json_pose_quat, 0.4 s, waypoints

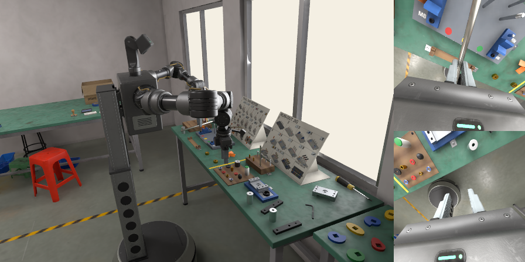R 364 -432 216, 0 0 -100, -17 -98 0, 41. L 477 279 137, 0 -1 -100, 29 -96 1, 11. Base. Camera -83 -1491 810, 27 89 -36, 95 -31 -7
{"right": {"position": [0.364, -0.432, 0.216], "rotation": [0.000, -0.996, 0.087, 0.001], "gripper": 0.041}, "left": {"position": [0.477, 0.279, 0.137], "rotation": [0.003, 0.989, 0.145, -0.002], "gripper": 0.011}, "base": [0.000, 0.000, 0.000]}

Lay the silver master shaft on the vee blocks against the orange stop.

{"left": {"position": [0.500, 0.272, 0.138], "rotation": [0.001, 0.992, -0.125, 0.003], "gripper": 0.000}}
